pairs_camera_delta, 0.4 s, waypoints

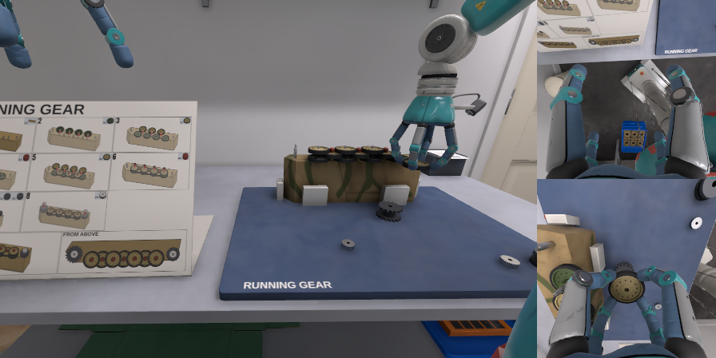R 307 -37 457, -1 94 35, -70 25 -67, 44, tips 0 -28 123, 28 0 123, 0 29 123, -29 0 123. L -193 -100 165, 0 93 36, 73 -24 64, 126, tips 0 73 123, 73 0 123, 0 -73 123, -73 0 123. Base. Head -43 21. Camera 1078, 0 -93 -36

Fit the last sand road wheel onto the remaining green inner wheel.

R: position x=+6 y=-63 z=+48 rotation rx=+0.1 ry=+0.0 rz=-0.1 grip=-15 thumb thumb_x=+0 thumb_y=+10 thumb_z=-4 index index_x=-13 index_y=+0 index_z=-5 middle middle_x=+0 middle_y=-15 middle_z=-5 ring ring_x=+15 ring_y=+0 ring_z=-5 | L: position x=+0 y=+0 z=+0 | base forward=+0 left=+0 turn_left=+0.0
